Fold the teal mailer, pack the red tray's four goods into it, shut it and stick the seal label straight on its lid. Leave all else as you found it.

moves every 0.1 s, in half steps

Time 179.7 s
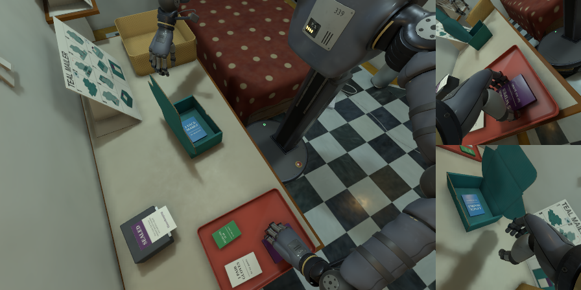C562 R457641414500600500464500407044t515518624i521576625m504576625r487577621l473578610e502596506 L558678259499600500549501413071t515496624i521411625m504410625r488410622l473414609e620596280

Lr500502500
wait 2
L502482498
L498452504500496498500e519466490
L478424530500488500500
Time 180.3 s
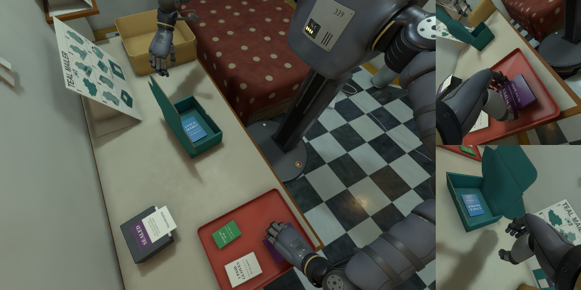C562 R457641413500600500464500407044t515518624i521576625m504576625r487577621l473578610e502596506 L558672260500600500551500414070t515496624i521411625m504411625r488410622l473414609e622593280

L460418562500478500500
L442440592500468500500
L428466606500462500500
L422482611500460500500e498484498
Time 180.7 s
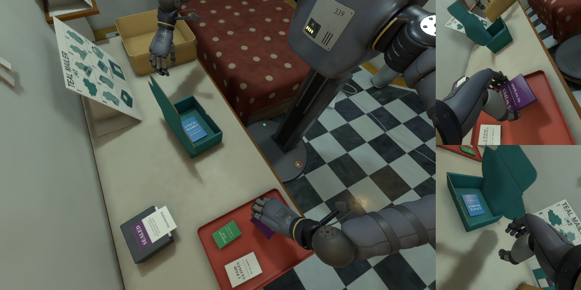C562 R457641414500600500464500407044t515518624i521576625m504576625r487577621l473578610e502596506 L545661280501600500570499428070t515496624i521411625m504411625r488410622l473414609e630586279

L422486611502460500500e478484497
L424486611502460500500e464486498
L428486612500460502500e450482498
L431486604500464502500e442476499
